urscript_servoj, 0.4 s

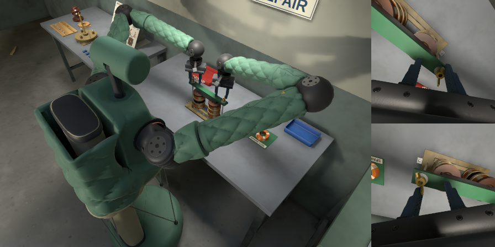R joints 122 36 -117 124 -72 71 49, 601 -71 211, 0 0 -100, -51 86 0, 46. L joints 111 45 -103 128 102 -82 -69, 581 119 212, 0 0 -100, -50 87 0, 46. Torso joints 601. Base. Camera -223 -705 1092, 45 51 -74, 74 -67 -1
servoj([2.1315, 0.6230, -2.0423, 2.1700, -1.2576, 1.2314, 0.8499]) # right
rq_move(149) # right
servoj([1.9289, 0.7889, -1.8054, 2.2404, 1.7760, -1.4389, -1.2094]) # left
rq_move(149) # left
set_torso([0.601])
set_base([0.000, 0.000, 0.0000])

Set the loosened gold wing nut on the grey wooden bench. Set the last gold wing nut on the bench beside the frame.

servoj([2.1496, 0.6782, -2.0697, 2.2064, -1.2735, 1.2259, 0.8366]) # right
rq_move(171) # right
servoj([1.9202, 0.8455, -1.8083, 2.2412, 1.7597, -1.4462, -1.2650]) # left
rq_move(174) # left
set_base([0.000, 0.000, 0.0002])
